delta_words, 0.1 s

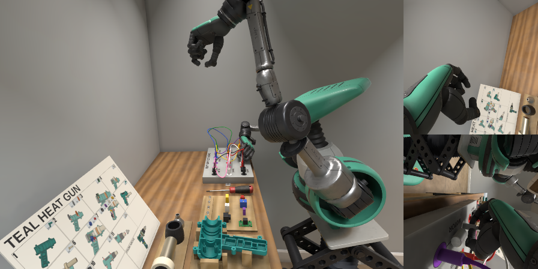R 182 486 1180, -60 67 -45, 54 -8 -84, 0, tips 15 37 105, 18 58 109, 7 44 63, -10 43 56, -22 42 51. L -3 2 716, -36 92 -16, 66 12 -74, 13, tips 17 -27 107, 17 -66 107, 6 -44 75, -10 -40 66, -21 -39 59. Base. Camera 536, -1 27 96, 100 5 0

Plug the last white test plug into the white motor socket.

R left 1 down 11 away 1 tipaway 0 open 1t507526481i506473477m500500500r500500500l501500501 L left 1 away 2 tipaway 0 close 1t500500500i500500500m499500500r500500500l500500500
